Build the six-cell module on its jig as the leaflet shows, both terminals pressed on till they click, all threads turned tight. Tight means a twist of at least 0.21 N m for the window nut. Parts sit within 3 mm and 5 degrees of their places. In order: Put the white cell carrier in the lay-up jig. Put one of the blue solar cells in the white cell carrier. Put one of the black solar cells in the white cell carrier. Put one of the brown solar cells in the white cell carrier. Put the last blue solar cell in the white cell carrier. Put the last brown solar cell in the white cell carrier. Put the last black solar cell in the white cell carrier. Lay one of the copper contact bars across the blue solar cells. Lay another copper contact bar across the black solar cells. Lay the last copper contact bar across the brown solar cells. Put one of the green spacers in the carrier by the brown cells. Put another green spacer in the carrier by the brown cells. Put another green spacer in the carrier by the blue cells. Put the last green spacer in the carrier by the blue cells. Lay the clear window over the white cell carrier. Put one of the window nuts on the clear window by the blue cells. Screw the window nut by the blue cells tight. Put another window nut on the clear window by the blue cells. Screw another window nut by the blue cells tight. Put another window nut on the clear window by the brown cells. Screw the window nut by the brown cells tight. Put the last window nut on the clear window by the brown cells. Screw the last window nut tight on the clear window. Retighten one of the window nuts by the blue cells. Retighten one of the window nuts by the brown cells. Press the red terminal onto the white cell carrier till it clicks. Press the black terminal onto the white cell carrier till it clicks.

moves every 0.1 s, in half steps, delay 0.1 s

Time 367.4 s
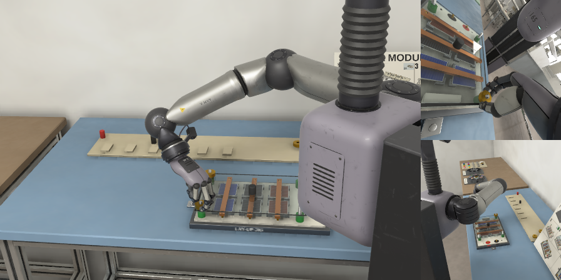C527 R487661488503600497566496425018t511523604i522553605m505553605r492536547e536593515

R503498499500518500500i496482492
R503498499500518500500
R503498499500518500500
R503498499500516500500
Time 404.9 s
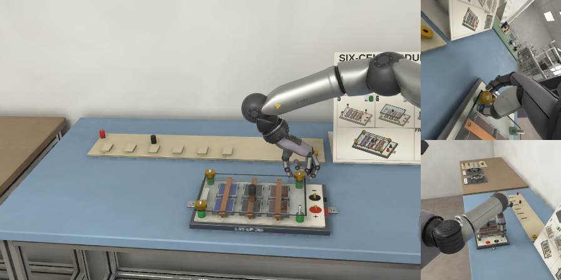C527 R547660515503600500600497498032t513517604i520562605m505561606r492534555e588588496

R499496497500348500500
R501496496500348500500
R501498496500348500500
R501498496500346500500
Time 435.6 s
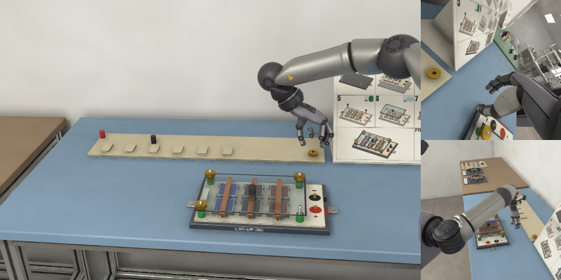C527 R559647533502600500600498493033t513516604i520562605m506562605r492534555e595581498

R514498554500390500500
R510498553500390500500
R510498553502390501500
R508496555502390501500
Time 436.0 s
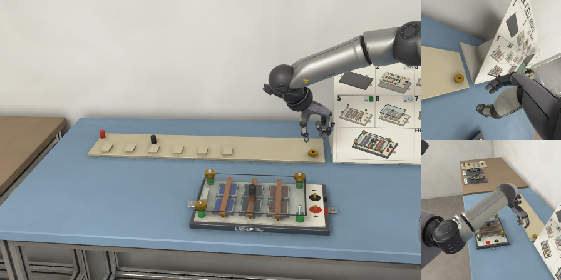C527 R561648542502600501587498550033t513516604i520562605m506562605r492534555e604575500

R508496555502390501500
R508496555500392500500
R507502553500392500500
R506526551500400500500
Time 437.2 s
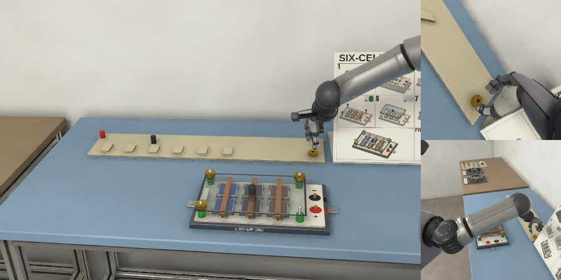C527 R563661559500600502496498600033t513516604i520562605m506562605r492534555e623580504

hold
hold
R499508497
R501520496
R502532497
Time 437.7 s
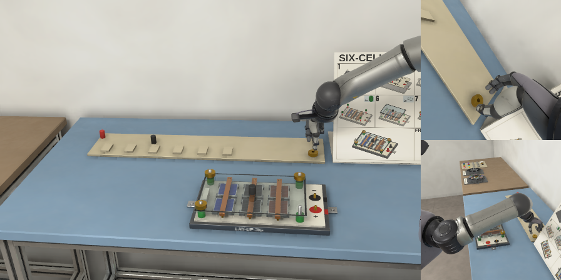C527 R563663558500600502496498600033t513516604i520562605m506562605r492534555e622580504

R501536498
R501532498
R499524497
R499514497
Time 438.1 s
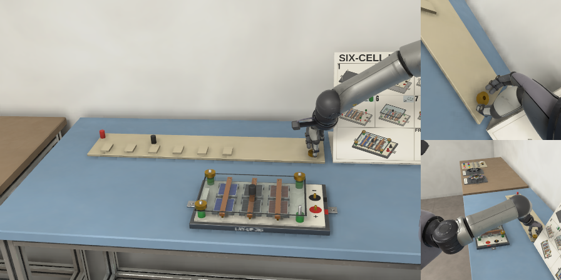C527 R564668559500600502496498600033t513516604i520562605m506562605r492534555e621583504

hold
hold
R499498497
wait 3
Rt500504500i500497500m499497500
Rt500505500i500496500m499496500
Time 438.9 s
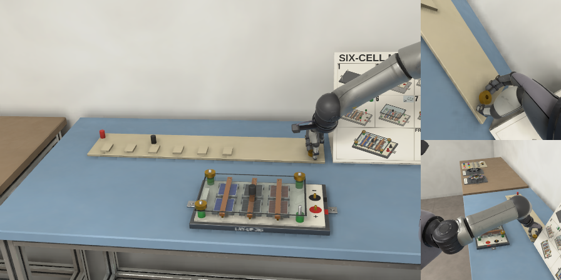C527 R564669558500600502496498600033t513516604i520562605m506562605r492534555e620583504

Rt500505500i500496500
Rt500504500i500496500m500496500
Rt500504500i500496500m500496500
Rt500499500i500501500m500496500
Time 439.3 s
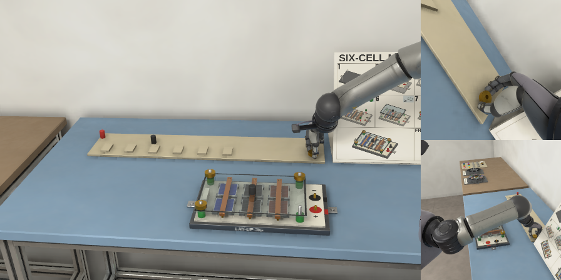C527 R564669558500600502496498600023t513521605i520557605m505557605r492534555e620583504

Rt500503499i499500500m501500500
Rt500508498i499497499m500499499r500500499
Rt500510498m500498499r500500497
Rt500506499
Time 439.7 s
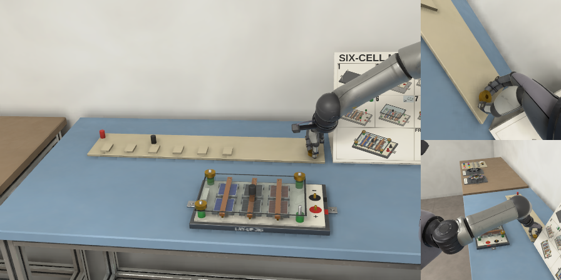C527 R564669558500600502496498600022t513523604i520557605m505557605r492534554e620583504

Rt501506498
Ri500496499m500497499r500500498
Rt501508498m500496499r500500498
Rr500500498
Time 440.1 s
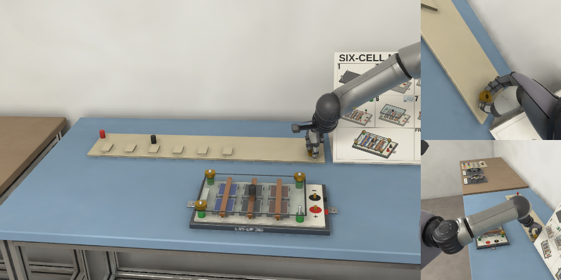C527 R564669558500600502496498600021t513523604i520557605m505556605r492534551e620583504

Ri499495499r500500498
R499494497r500500498
R499476497r500500498
R499450497t501509498r500501498
R496414488500498500500
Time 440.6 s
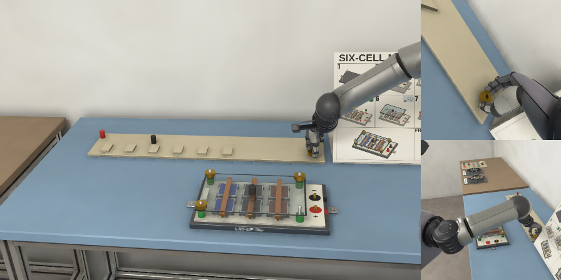C527 R563668558500600502496498600021t513523604i520557605m505556605r492534548e621582504

R493388471500492500500m500496498
R484390435500482500500r500501499e549446483
R473410399498468499500t502509498e551452482
R462444365498458499500t502510498i499494499e540464484
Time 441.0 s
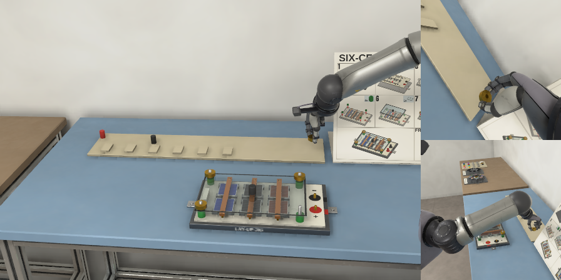C527 R561651551500600502489498599021t513523604i520557605m505556604r492536547e628574502

R457470348500452500500e526472487
R453488339500450500500e512478489
R453496336500450500500e500482493
R454498334498448499500
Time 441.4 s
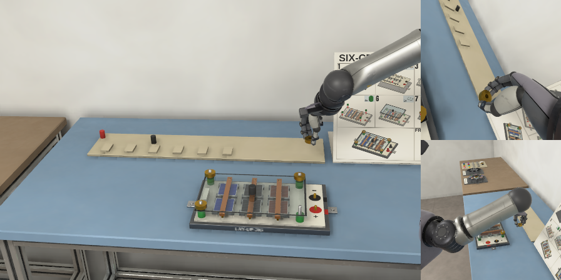C527 R555647531499600502467498594021t514523604i520557605m505556604r492536547e631570500

R454500334500448500500
R454500334498448499500
R455500337500450500500
R455500340498450499500e442484492
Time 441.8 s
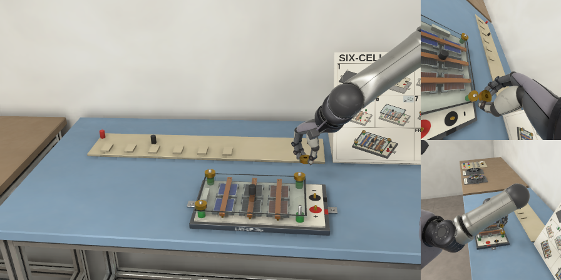C527 R548647505499600502442498582021t514523604i520557605m505556604r492536547e626566499

R460502351497454501500
R469516383497464501500
R479528422499476502500
R488528458500486500500
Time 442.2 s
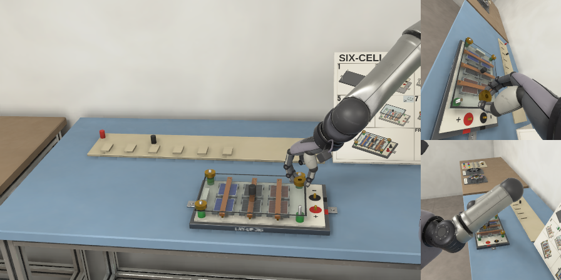C527 R542648484499600501425498566021t514523604i520557605m505556604r492536547e617565498

R493518478
R497508491
hold
hold
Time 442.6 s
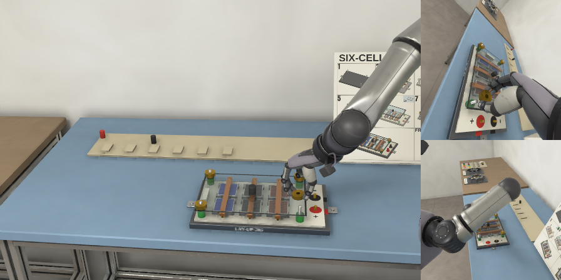C527 R541652480499600501422498563021t514523604i520557605m505556604r492536547e614566498

hold
hold
Rt500510497
hold
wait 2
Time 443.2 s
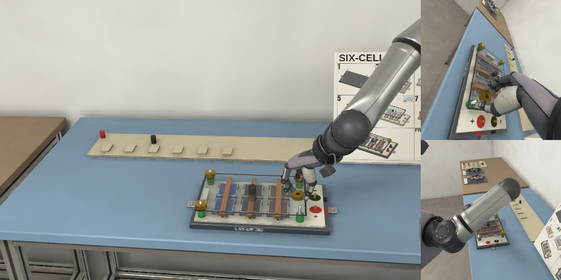C527 R541652480499600501422498563021t513523604i520557605m505556604r492536547e614566498

hold
hold
R505512496498500503500
R509524497494500505500
R509526497
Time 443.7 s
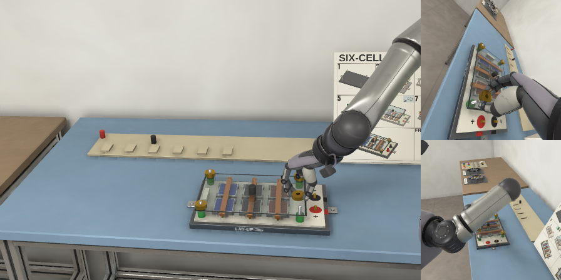C527 R541653480498600500422498563021t513523604i520557605m505556604r492536547e614568499

R507518497
hold
R499506497
R498506499
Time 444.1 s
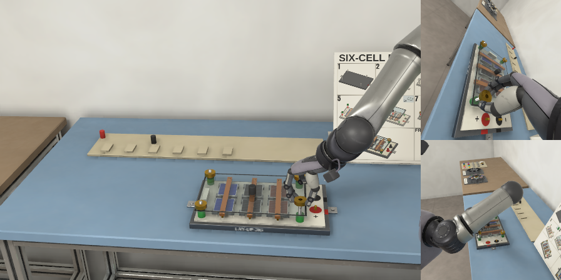C527 R542655480496600498422498563021t513523604i520557605m505556604r492536547e615570500

R498508499
R498512499
R499516497
R499518497
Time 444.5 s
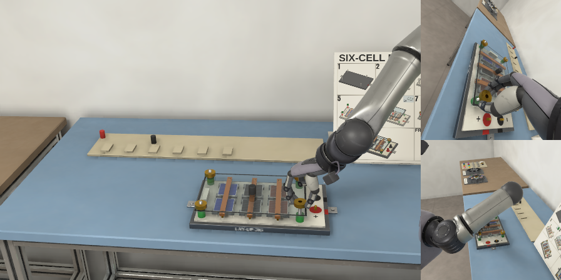C527 R542657480496600498422498563021t513523604i520557605m505556604r492536547e614571500

R499516497
hold
hold
hold
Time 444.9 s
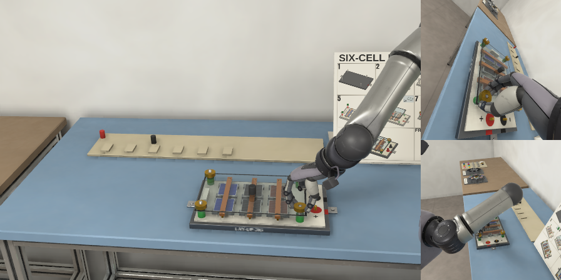C527 R542659480496600498422498563021t513523604i520557605m505556604r492536547e613572500

hold
R499500497500516500500t502515495i499491497m499494498
R499500497500536500500t502519494i499489497m499492498e473514501
R499500497500576500500t502520494
R498500499500612500500t503519494i499489497
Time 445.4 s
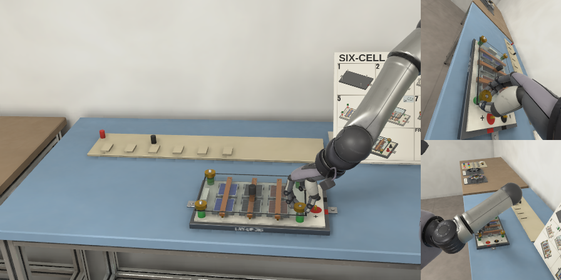C527 R542659480496600499433498574019t512524604i520556605m504555604r492536547e610573500

R498500496500638500500
R498500496500650500500
R498500496503654499500
R497500498501656498500
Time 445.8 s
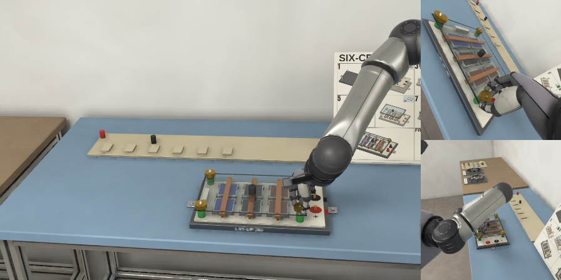C527 R542659480496600501502499600019t512524604i521555605m504554604r492536547e593578496

R497500498501656498500t505520493e425534465
R497500498501656498500e437514461
R497500498501658498500
R496500499501658498500
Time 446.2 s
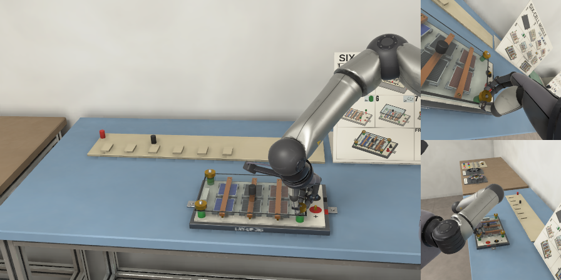C527 R542659479499600504576498565019t512524604i521556605m504554605r492536547e583582491

R497500501500658500500
R496500502500656500500i497489496
R498500503500656500500
R498500503500656500500
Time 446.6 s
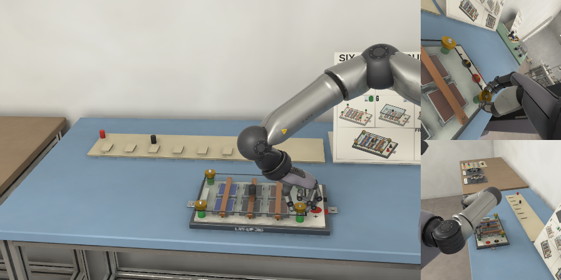C527 R541660479503600504599498487019t513524604i520556605m504554605r492536547e582587492

R501500503500658500500
R501500503500658500500
R501500503500658500500
R501500503500658500500
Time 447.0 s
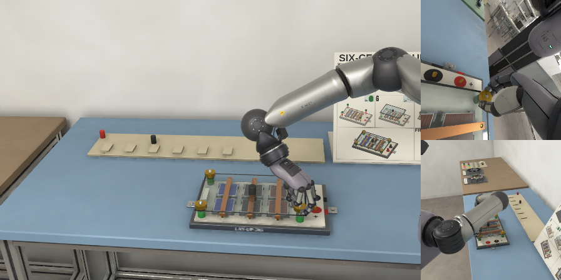C527 R541660480504600501547498412019t513524604i520556605m504554605r492536547e592589498

R503500502500658500500e622496545
R503500502500658500500
R503500502499658502500
R503500499499650502500
